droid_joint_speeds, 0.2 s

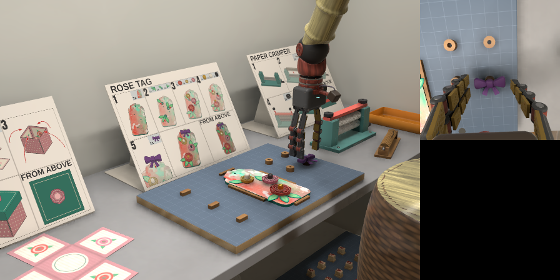R joints 24 25 34 87 1 34 -26, 557 -235 72, 0 1 -100, 1 -100 -1, 74. Torso joints 259. Camera -247 859 582, 70 -63 -34, -67 -74 -1

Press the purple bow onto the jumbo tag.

[0.00, 0.00, 0.03, 0.02, 0.02, -0.09, -0.07, 0.44, 0.000]
